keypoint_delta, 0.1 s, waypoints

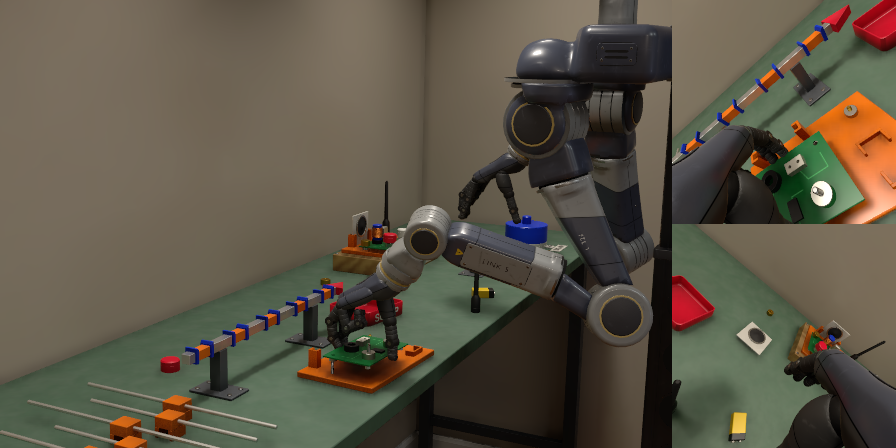R 324 354 1939, 0 100 0, -88 0 47, 96, tips 15 -12 123, 21 106 124, 4 106 125, -13 107 122, -28 104 102. L 51 485 1464, 0 100 1, 85 1 -53, 80, tips 15 3 125, 24 -93 126, 6 -93 125, -10 -43 56, -22 -42 51. Base. Camera 533, 0 19 98, 100 -1 0

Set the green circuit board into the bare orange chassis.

R500500501500500499500500499 L498504500488500508512500492t501471501i499515501m500516499r500500500l500500500 B499500500
